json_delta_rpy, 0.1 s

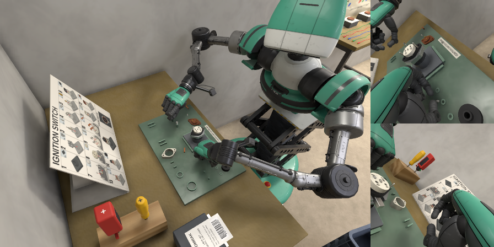R 598 -120 90, 59 14 -79, 65 51 57, 3, tips 18 34 106, 18 60 108, 6 43 74, -10 40 66, -21 39 60. L 543 85 25, 0 0 -100, 8 100 0, 2, tips 17 -35 107, 18 -59 108, 6 -44 74, -10 -40 66, -21 -39 59. Base. Camera 851 440 745, -34 -58 -74, -87 50 0

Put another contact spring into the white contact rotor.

{"right": {"grip": 0.02}, "left": {"position": {"x": -0.3, "y": 0.4, "z": -2.9}}}
